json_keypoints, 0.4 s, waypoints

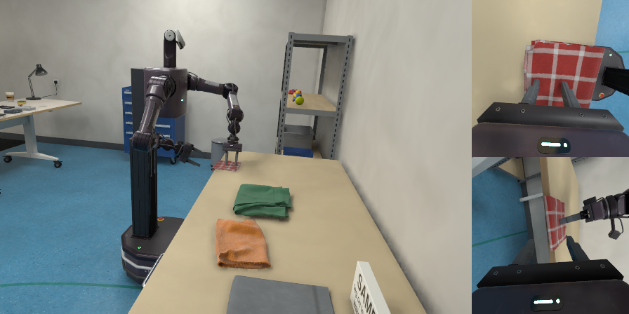R 266 -74 833, 90 19 -40, 41 -1 91, 65. L 441 -40 816, 0 -20 -98, -100 1 -1, 44. Base. Camera 668 -1842 1417, -11 95 -29, 99 13 6
{"right": {"points": [158.7, -96.6, 881.4, 248.8, -74.0, 794.3, 283.8, -74.4, 872.1]}, "left": {"points": [440.4, -15.7, 933.8, 408.9, -39.7, 816.2, 472.6, -40.3, 816.5]}, "base": [0.0, 0.0, 0.000]}

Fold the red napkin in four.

{"right": {"points": [158.7, -96.8, 881.4, 248.8, -74.1, 794.2, 283.8, -74.6, 872.0]}, "left": {"points": [421.2, -15.1, 930.3, 388.7, -38.8, 812.8, 452.3, -39.5, 812.6]}, "base": [-0.1, 0.0, 0.000]}
